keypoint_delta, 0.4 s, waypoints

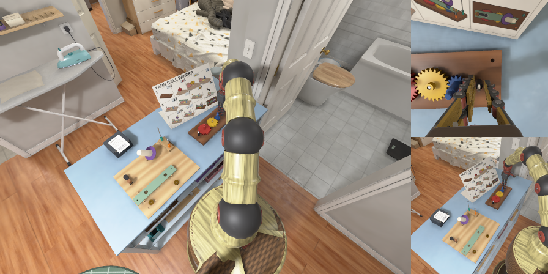R 117 909 826, 0 100 -1, 67 1 74, 19. Base. Camera 967, 0 83 56, 100 0 0

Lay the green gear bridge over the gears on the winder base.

R500493501495500494505501505 B500500500
